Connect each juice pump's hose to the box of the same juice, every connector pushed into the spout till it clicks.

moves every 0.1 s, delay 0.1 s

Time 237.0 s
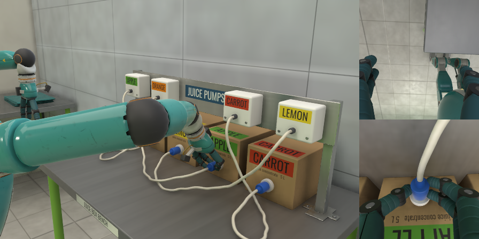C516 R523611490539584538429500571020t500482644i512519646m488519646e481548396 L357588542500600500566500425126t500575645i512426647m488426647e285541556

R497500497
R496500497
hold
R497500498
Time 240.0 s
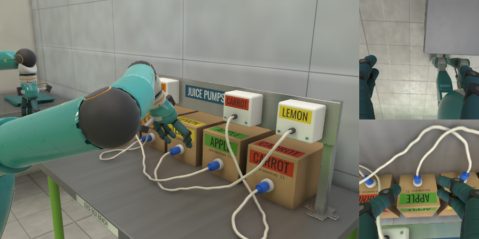C516 R496580466539583539430500571057t500462646i512537646m488537647e470538368 L358588543500600499566500425126t500575645i512426647m488426647e285541557

hold
hold
hold
hold
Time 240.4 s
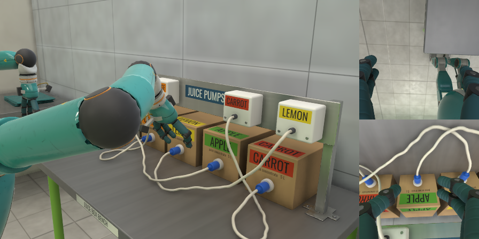C516 R496580466539583539430500571057t500462646i512537646m488537647e470538368 L358588543500600499566500425126t500575645i512426647m488426647e285541557

done
